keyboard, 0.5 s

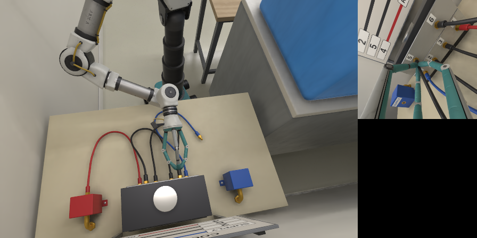R 32 736 121, 17 25 -95, -4 97 24, 3, tips 0 -4 198, 7 5 199, -8 7 199. Base. Camera 1716, 4 91 40, 100 -5 0

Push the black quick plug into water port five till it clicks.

> f2 w19 x3 thumb 0 -8 2 index 9 5 3 middle -9 5 3
